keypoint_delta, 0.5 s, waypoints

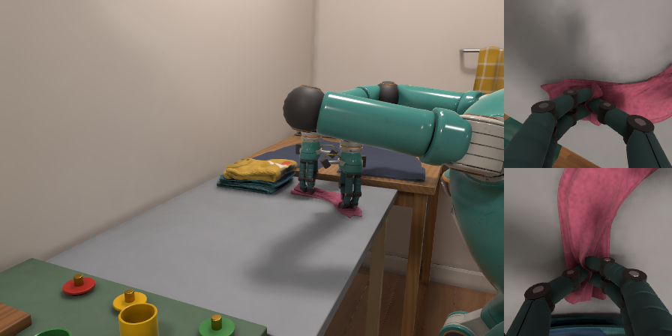R 173 403 1266, -1 100 0, -46 0 -89, 0, tips 0 -7 145, 12 5 146, -12 6 146. L 259 404 1131, -2 100 0, -15 0 99, 0, tips 0 9 145, 12 -3 146, -12 -3 146. Base. Camera 425, 0 26 97, 100 1 0

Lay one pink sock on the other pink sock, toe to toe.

R500500500515501530485500471t500479500i500522500m500521500 L500501500495500533505499467t500519501i500476500m500476501
